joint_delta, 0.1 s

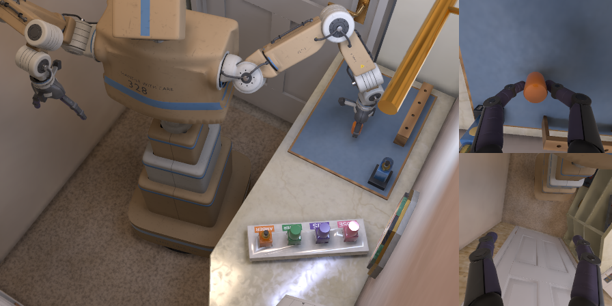R joints 158 28 -112 111 -84 58 75, 281 -225 1210, 0 0 -100, 0 100 0, 126, tips 0 -74 146, 0 74 147. L joints 48 138 -111 103 -34 20 55, -89 645 907, 0 0 -100, -100 6 0, 29, tips 0 23 146, 0 -23 146. Torso joints 508. Base. Camera 976 529 2571, -45 -15 -88, -28 96 -2

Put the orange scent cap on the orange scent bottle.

Ri500500500 L447511604599475469531485t500491497i500513496 B500500500
